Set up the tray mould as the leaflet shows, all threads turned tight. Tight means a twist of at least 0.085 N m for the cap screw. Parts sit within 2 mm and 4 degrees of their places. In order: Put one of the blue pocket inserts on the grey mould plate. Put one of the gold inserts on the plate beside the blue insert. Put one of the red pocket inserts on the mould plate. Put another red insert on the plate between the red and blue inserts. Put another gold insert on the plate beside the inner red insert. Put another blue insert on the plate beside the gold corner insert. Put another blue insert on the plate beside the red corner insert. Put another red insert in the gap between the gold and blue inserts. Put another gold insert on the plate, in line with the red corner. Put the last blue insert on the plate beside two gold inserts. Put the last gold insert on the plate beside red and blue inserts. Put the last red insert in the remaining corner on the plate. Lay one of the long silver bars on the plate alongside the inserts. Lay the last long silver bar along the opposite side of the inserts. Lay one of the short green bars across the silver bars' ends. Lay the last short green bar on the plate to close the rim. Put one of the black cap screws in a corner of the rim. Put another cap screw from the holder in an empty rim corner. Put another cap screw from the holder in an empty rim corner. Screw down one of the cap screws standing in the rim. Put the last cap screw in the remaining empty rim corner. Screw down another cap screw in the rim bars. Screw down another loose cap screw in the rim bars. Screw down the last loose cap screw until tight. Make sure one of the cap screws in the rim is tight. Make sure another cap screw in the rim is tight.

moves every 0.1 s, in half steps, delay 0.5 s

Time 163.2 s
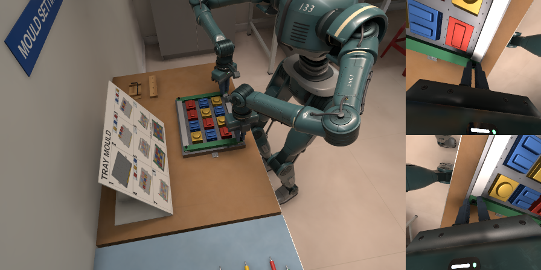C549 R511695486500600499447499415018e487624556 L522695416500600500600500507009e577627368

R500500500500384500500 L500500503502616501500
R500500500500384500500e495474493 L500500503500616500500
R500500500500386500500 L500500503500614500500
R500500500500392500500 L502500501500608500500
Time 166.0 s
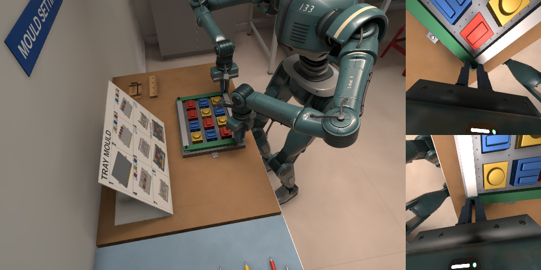C549 R511695486500600498400500495009e489632558 L521695417500600500553500584018e579631369

R500500503501616498500 L500500500498386499500
R502502501501616498500 L500500500498392499500
R502500501503614500500 L500500500500434500500
R502500501503614500500e508520499 L500500500
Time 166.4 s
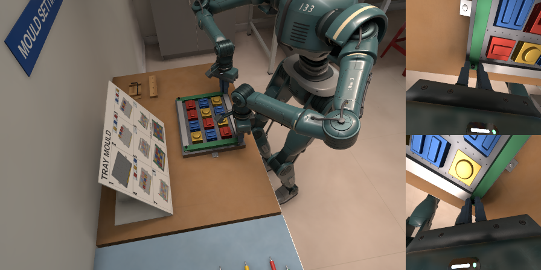C549 R511695486500600498433501574009e491636559 L521695417500600501469499595018e580634369

R502500501500616500500
R502500501500608500500 L500500500500500500500
R500500500500568500500
R500500500500524500500
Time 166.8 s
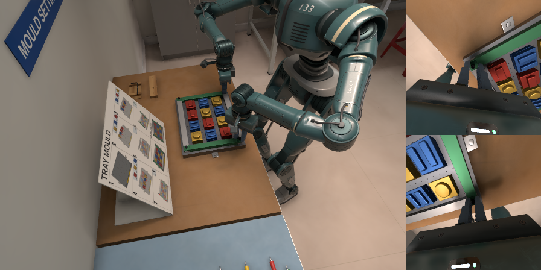C549 R511695486500600499525502597009e493642560 L521695417500600500409500541018e581637370

hold
hold
R500500500500450500510 L500500500500548500482e495486496
R500500500500402500509 L500500500500594500500
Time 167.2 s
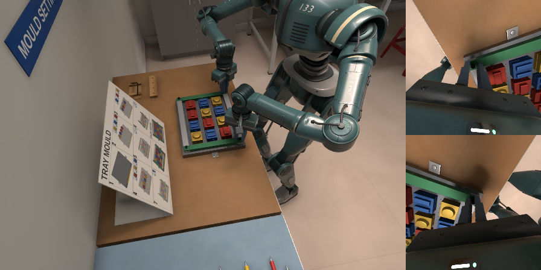C549 R511695486500600498583501555009e496647560 L521695417500600500408500540018e581638370

R500500500500386500500 L500500500500610500500
R500500500500386500500 L499500502502610501500
R500500500500384500500e485470496 L499500502502612501500
R500500500500384500500 L499500502502612501500
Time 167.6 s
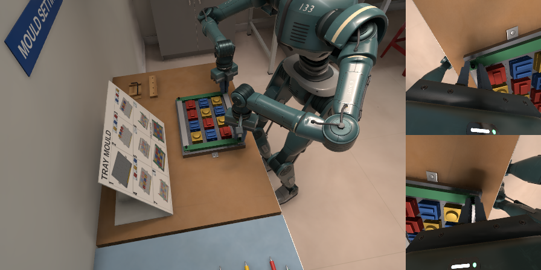C549 R511695486500600498582501558009e495646560 L521695417500600500410500544018e580636370

R500500500500386500500 L499500502502610501500
R500500500498384499500 L499500502502612501500
R500500500498384499500 L499500502502612501500
R500500500500384500500e489472494 L499500502502612501500e495482496
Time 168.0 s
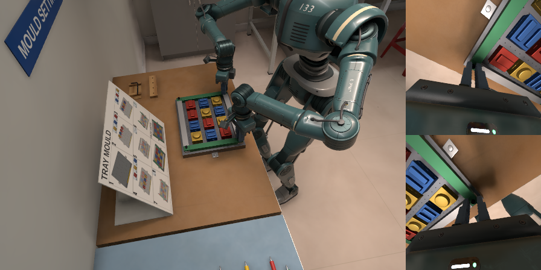C549 R511695486500600499497501600018e492640559 L522695417501600500484500599008e579633369

R500500500500382500500 L499500502502612501500
R499500502500384500500 L499500502502612501500
R500500500500386500500 L499500502502610501500
R500500500500386500500 L499500502502610501500
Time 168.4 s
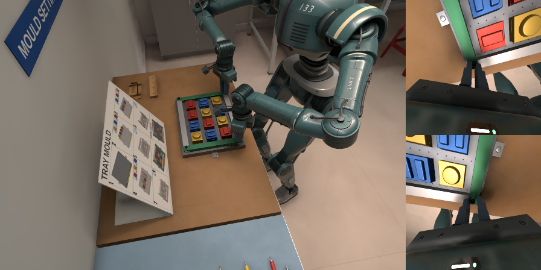C549 R511695486500600499429501570018e490635559 L522695417501600500554500584008e578631369

R500500500500384500500 L499500502502612501500
R500500500498384499500e492470494 L499500502502612501500
R500500500498384499500 L499500502502612501500
R500500500500384500500 L499500502500612503500e497482498
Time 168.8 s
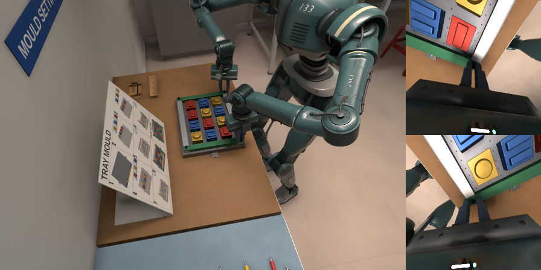C549 R511695486500600499402500478018e488630557 L522696416501600500600499504008e578627368

R500500500500384500500 L499500502500612503500
R499500502500386500500 L499500502500612500500
R500500500500386500500 L499500502500612500500
R500500500500384500500 L500500503500604500500
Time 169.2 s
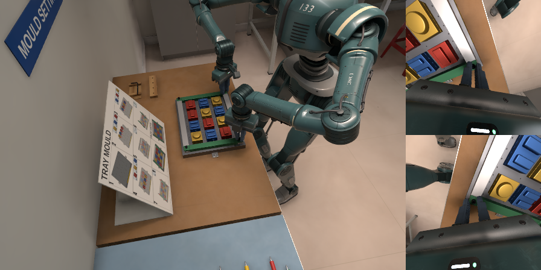C549 R511695486500600499456499410018e487624556 L522696416501600500569500427008e577625368

R500500500500384500500 L502500501500564500500
R500500500500386500500 L502500501500522500500
R500498500500384500500e497478488
R500500500500392500500
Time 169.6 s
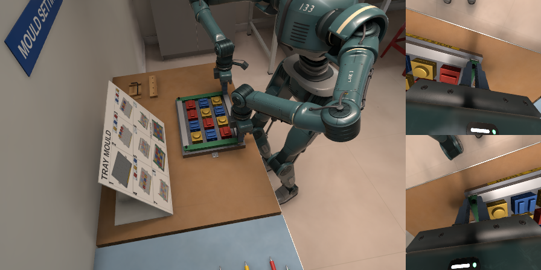C549 R512695486500600499531499405018e486620554 L521696416500600500501500400009e576622368

R500500500500434500500
R500500500500478500500
hold
hold
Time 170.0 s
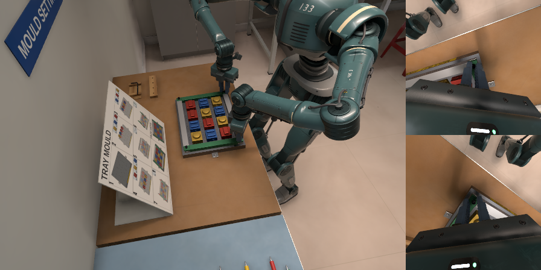C549 R512695486500600499597500475018e485616553 L521696417500600500463500407008e575621368

R500500500500500500482 L502500501500500500514
hold
hold
hold
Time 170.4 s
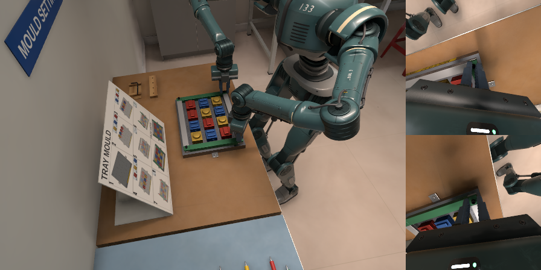C549 R512695486500600499600500504018e485614552 L521696417500600500463500407008e575621368

R499500502500510500500 L498496499
R500500500500550500500 L497482498501490498500
R500500500500592500500 L494470498500474500500
R500500500500612500500e502516507 L485472496500446500500
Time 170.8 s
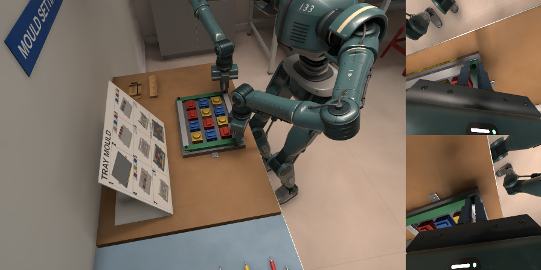C549 R512695486500600499600500504009e485614552 L522696417500600500462500407022e575621368

R499500502500616500500 L478482495500420500500
R499500502500616500500 L475490496500410500500
R499500502500616500500 L474492497500408500500e488500506
R499500502500616500500 L475494496500410500500e483498509
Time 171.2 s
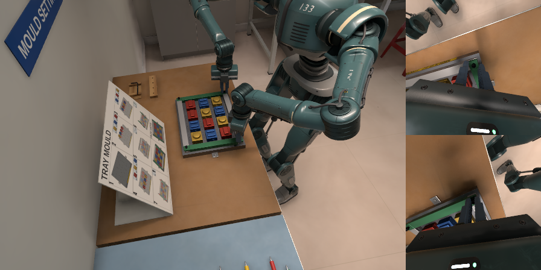C549 R512695486500600499595499468009e485617553 L521692417500600500471500404022e576620368

R499500502501616498500 L474496494500408500500
R499500502501614498500 L473498496500410500500
R499500502502616501500e503516505 L473498496500410500500
R499500502502616501500 L473498496500408500500
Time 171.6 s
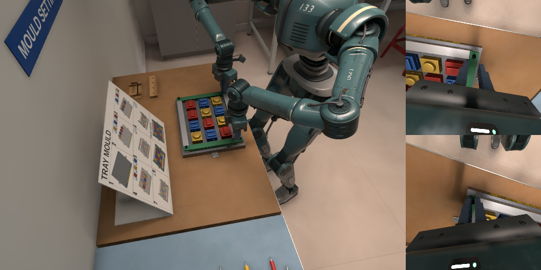C549 R512695486500600499546499411009e486621555 L517689416500600500526500404022e573620369

R499500502502614501500 L473498496500410500500
R499500502500616500500 L473500496500408500500
R499500502500618500500 L473500496500408500500
R500500503501616498500e506516505 L473500496500410500500
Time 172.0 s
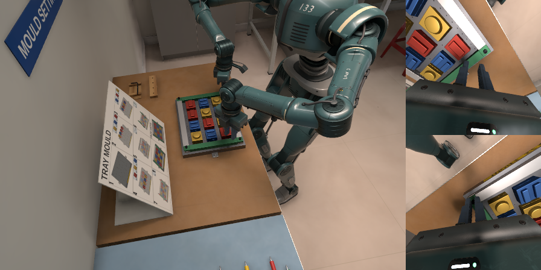C549 R512695486501600499460499409009e487625556 L511688415500600500583500444022e570621371

R500500503501616498500 L473500496500410500500
R500500503503616500500 L474500494500408500500
R500500503503616500500 L474500497500408500500e483500512
R500500503502614501500 L474500497500410500500
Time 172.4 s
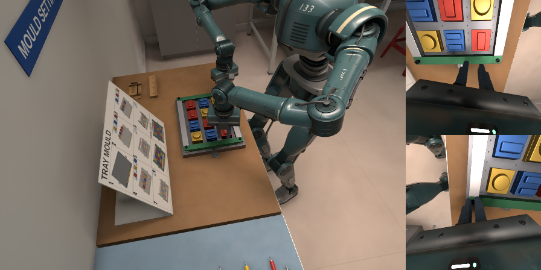C549 R512695486500600498404500473009e488631558 L504688414500600500599500510022e567623373

R500500503500616500500 L473498496500408500500
R500500503501616498500 L474500494500408500500
R502500501501616498500e509520502 L473500496500410500500
R502500501502618501500 L473500496498408499500
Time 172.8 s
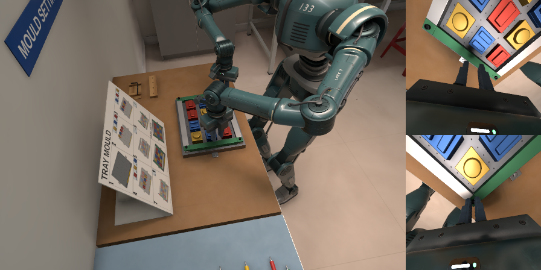C549 R511695486500600499425501566009e490635559 L498688413500600500563500577022e563624376

R502500501502614501500 L473500496498408499500
R502500501501614498500 L473500496500410500500
R500500500501608498500 L473500496500410500500
R500500500500568500500 L474500494500408500500
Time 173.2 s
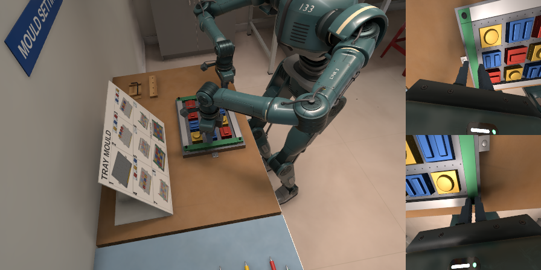C549 R511695486500600498493502600009e492640560 L492688412500600500507500600022e559625379

L473500496500408500500
L473502496500410500500
L473502496500408500500
R500500500500500500500 L475502496500410500500
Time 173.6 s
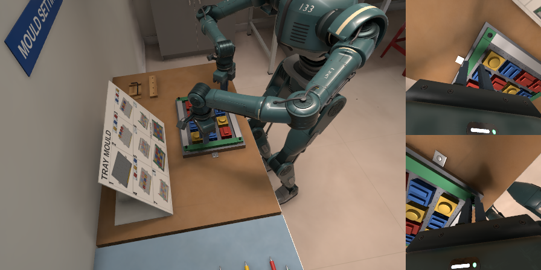C549 R511695486500600499572501569009e495646560 L486688411500600500441500581022e555627383

L475502496498410499500
L473504496498410499500
L473504496500408500500
L475508496500408500500
